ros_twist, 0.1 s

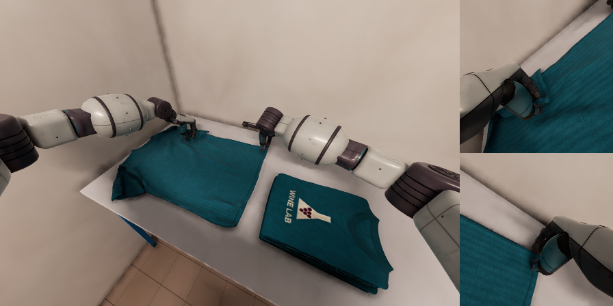R 876 -76 26, -1 -1 -100, 96 -28 -1, 28, tips 21 34 153, 30 83 155, 5 82 154. L 900 349 24, 0 0 -100, -91 42 0, 16, tips 22 -40 153, 30 -75 155, 6 -76 155. Base. Head 9 43. Camera 228 12 562, 72 11 -68, 15 -99 0

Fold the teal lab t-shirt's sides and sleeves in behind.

right_twist: {linear: {x: 0.000, y: 0.000, z: 0.000}, angular: {x: 0.00, y: 0.00, z: 0.00}}
right_gripper: {position: 0.028}
right_thumb: {thumb_x: 0.000, thumb_y: 0.000, thumb_z: 0.000}
right_index: {index_x: 0.000, index_y: 0.000, index_z: 0.000}
right_middle: {middle_x: 0.000, middle_y: 0.000, middle_z: 0.000}
left_twist: {linear: {x: 0.000, y: 0.000, z: 0.000}, angular: {x: 0.00, y: 0.00, z: 0.00}}
left_gripper: {position: 0.008}
left_thumb: {thumb_x: 0.001, thumb_y: -0.012, thumb_z: 0.000}
left_index: {index_x: 0.000, index_y: 0.019, index_z: 0.001}
left_middle: {middle_x: 0.000, middle_y: 0.016, middle_z: 0.000}
cmd_vel: {linear: {x: 0.000, y: 0.000}, angular: {z: 0.00}}
head: {pan: 0.00, tilt: 0.00}
